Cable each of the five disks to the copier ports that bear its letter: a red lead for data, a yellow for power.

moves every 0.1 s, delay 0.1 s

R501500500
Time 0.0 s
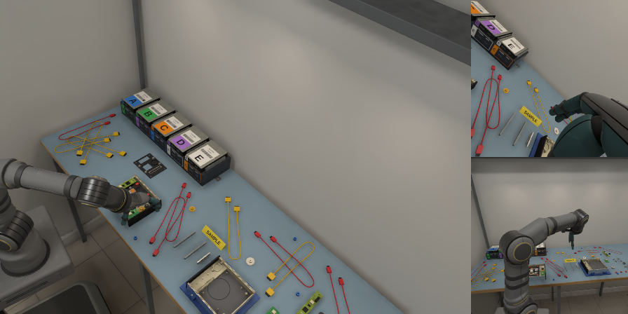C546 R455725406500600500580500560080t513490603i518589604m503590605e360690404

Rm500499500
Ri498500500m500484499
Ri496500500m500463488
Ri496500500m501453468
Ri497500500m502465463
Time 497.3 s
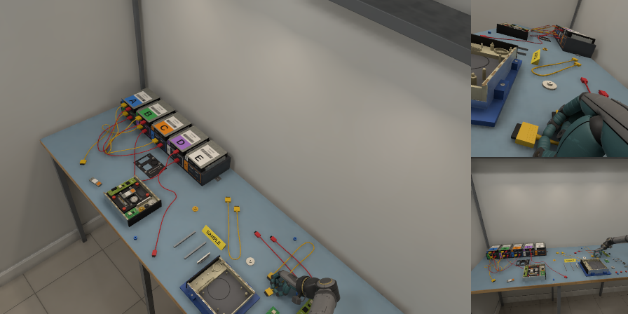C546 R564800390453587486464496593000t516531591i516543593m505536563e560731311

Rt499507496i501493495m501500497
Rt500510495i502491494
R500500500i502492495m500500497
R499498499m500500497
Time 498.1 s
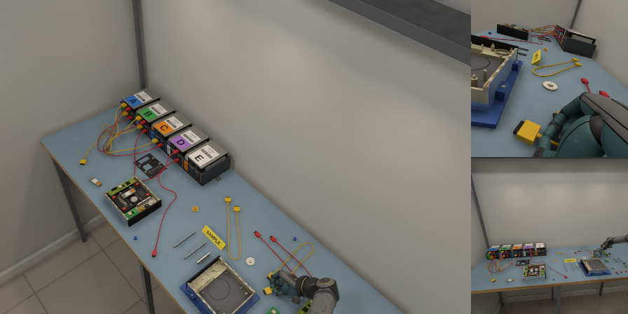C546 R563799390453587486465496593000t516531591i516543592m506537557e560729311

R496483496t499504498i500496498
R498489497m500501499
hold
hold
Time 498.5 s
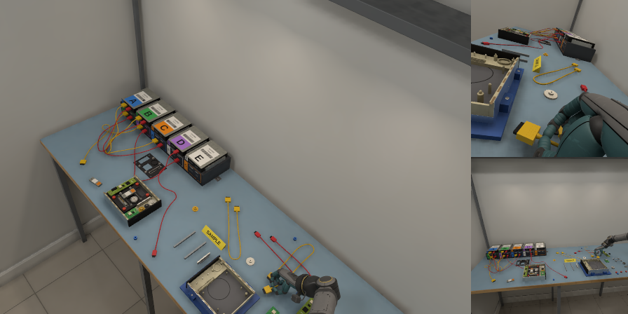C546 R562794388453587486465496593000t516531591i516543592m506537554e560724309

Ri501496497
hold
hold
R500496499
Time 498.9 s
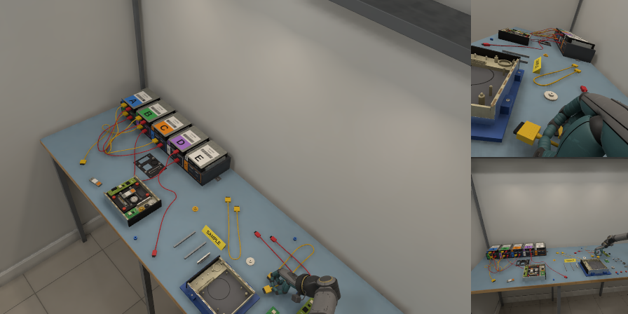C546 R562793388453587486465496593000t516531591i516543592m505537554e560723309

R500492499498500501500
R501483500496500503500
R500474500493500505500
R498465498492500509500
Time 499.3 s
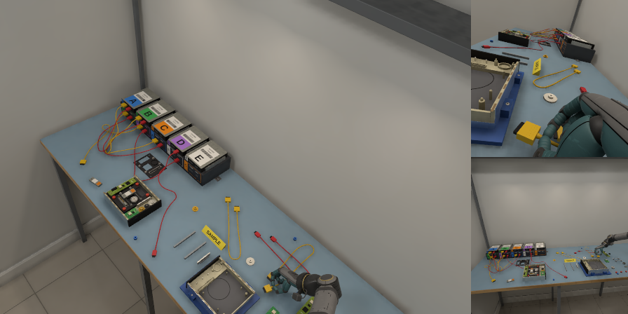C546 R562791388452586484465497593000t516531591i516543592m505537554e560723309

R495458496492500513500
R493453494492500518500
R491450494492500522500
R491449495491500526500
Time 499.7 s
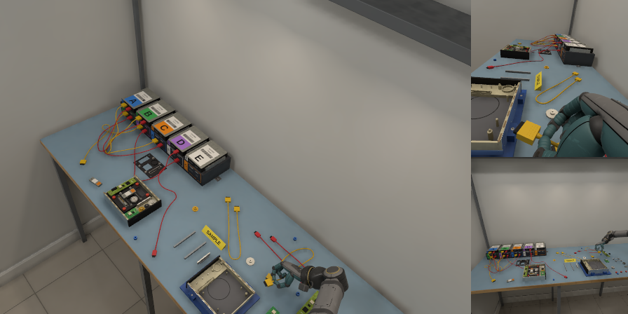C546 R560778387441578478465500594000t516531591i516543592m505537554e560723310

R490449495490500528500t499505497i501495497
R491448495489502530500t499506497i501494497m500500499
R492447496489505531500t499507496i501493496
R494446498490510532500t499508496
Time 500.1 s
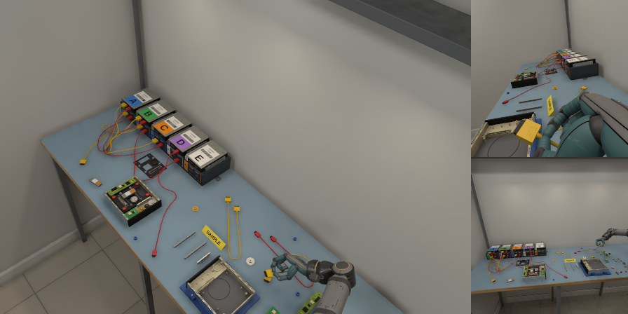C546 R556760386419552472467500594000t516531591i517543592m505537554e561728310

R495446499491514531500i501492495
R497446501493520529500t499509495m500500499
R498447503495524526500e506446466
R500447504498529522500t499507496i500494496e500440461
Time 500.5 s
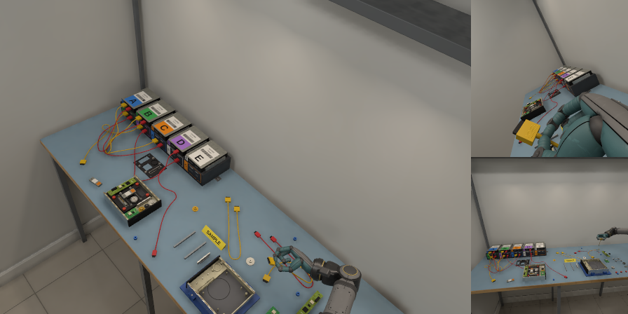C546 R554745386405526481480500598000t516531591i517543592m506537553e563722306

R501448506499532518500t499504498i500496498
R503449506500535513500m500500501
R503452507500536508500
R504458506500534504500i501496497m500500502
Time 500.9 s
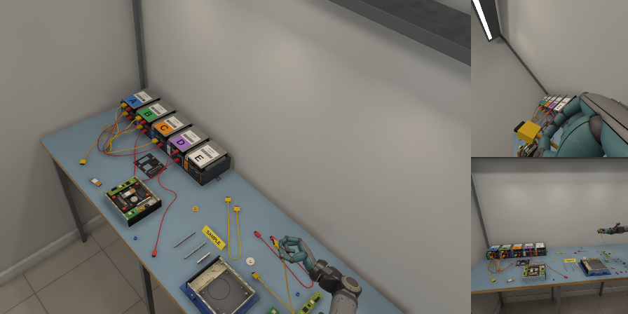C546 R555729389401507513513499599000t516531591i516543592m506537553e562705294

R503466506500529501500
R503476504500521500500
R502484503500514500500
hold
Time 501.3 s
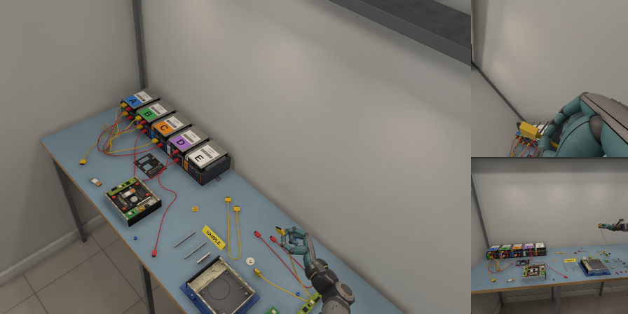C546 R556718392409505541541500591000t516531591i516543592m506537555e555691285

hold
hold
hold
hold
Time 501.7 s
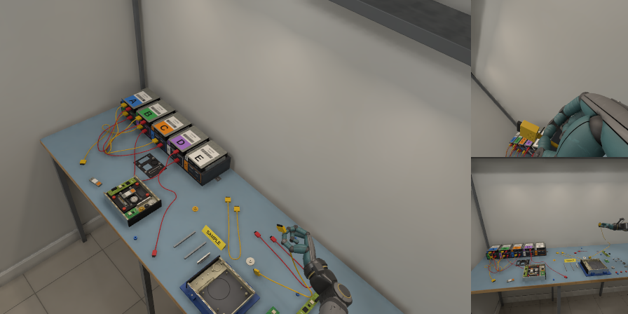C546 R556717393411505545546500589000t516531591i516543592m506537555e552689283

hold
hold
hold
hold
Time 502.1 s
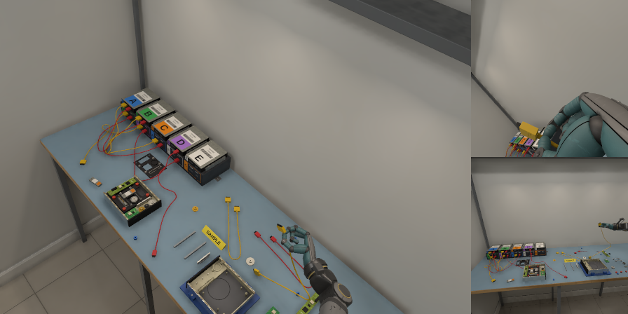C546 R556717393411505545545500589000t516531591i516543592m506537555e552689283

hold
hold
hold
hold
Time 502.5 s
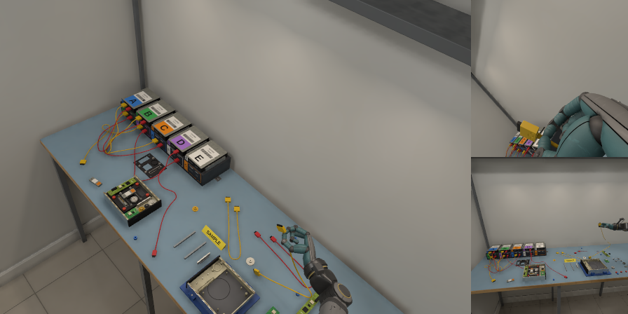C546 R556717393411505545545500589000t516531591i516543592m506537555e552689283

hold
hold
hold
hold
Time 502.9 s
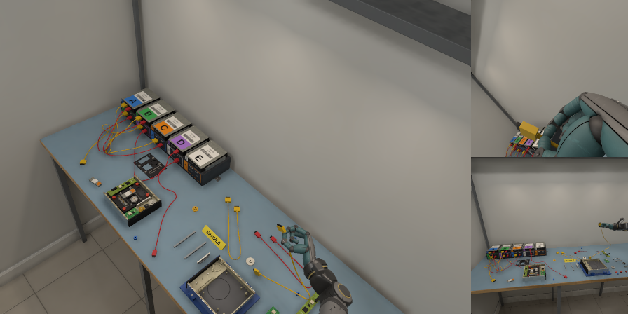C546 R556717393411505545545500589000t516531591i516543592m506537555e552689283

hold
hold
R500497499500502500500
R500493499500505500500
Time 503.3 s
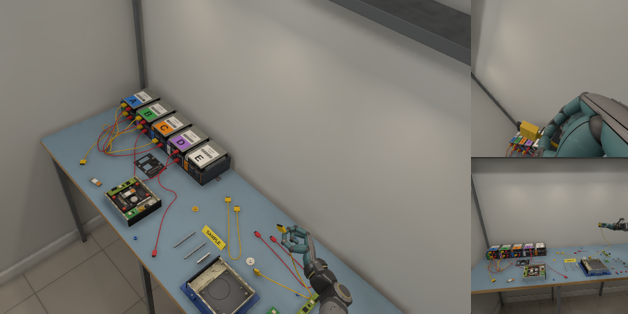C546 R556717393411505545545500589000t516531591i516543592m506537555e552689283

R500484499500513500500
R501475499500521500500
R502466499500529500500
R504460499500534500500
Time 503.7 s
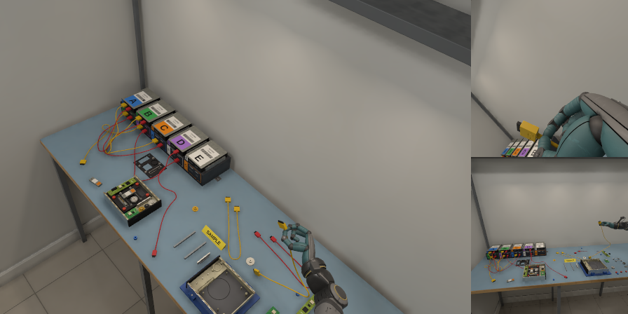C546 R556712393418505557557500582000t516531591i516543592m506537555e548685280

R504457498500537500500
R505457497499537500500t499505497i501495497
R504465496499530501500t499506497m500500499
R503475497499521501500i501494496
